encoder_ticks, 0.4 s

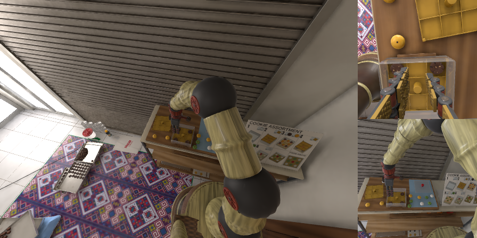R joints -31 22 32 91 -1 36 -53, 504 278 112, 0 0 -100, 100 -9 0, 30. Torso joints 301. Base. Camera 35 184 945, 56 9 -83, 15 -99 -1
1693,2298,2408,3088,2040,2453,1445,30,301,0,0,2048

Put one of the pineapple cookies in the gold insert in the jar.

1632,2300,2399,3078,2042,2475,1505,38,301,0,0,2048
